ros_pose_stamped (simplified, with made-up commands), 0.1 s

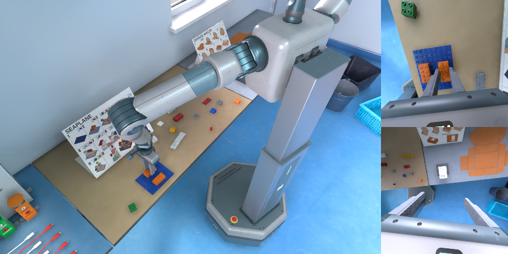R 414 -438 550, 0 0 -100, 0 -100 0, 128. L 242 580 36, -1 0 -100, 97 24 -1, 30. Base. Camera -468 846 1168, 54 -40 -74, -59 -80 0
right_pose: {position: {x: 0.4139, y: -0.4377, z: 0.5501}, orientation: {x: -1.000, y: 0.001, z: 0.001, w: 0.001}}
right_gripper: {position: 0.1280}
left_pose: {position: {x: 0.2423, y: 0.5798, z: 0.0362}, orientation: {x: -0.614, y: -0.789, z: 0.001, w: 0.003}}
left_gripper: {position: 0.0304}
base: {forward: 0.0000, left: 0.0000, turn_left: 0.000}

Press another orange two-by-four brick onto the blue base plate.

right_pose: {position: {x: 0.4138, y: -0.4376, z: 0.5502}, orientation: {x: -1.000, y: 0.001, z: 0.000, w: 0.001}}
left_pose: {position: {x: 0.2422, y: 0.5789, z: 0.0301}, orientation: {x: -0.618, y: -0.786, z: -0.002, w: 0.003}}
left_gripper: {position: 0.0203}
base: {forward: 0.0000, left: -0.0002, turn_left: 0.000}
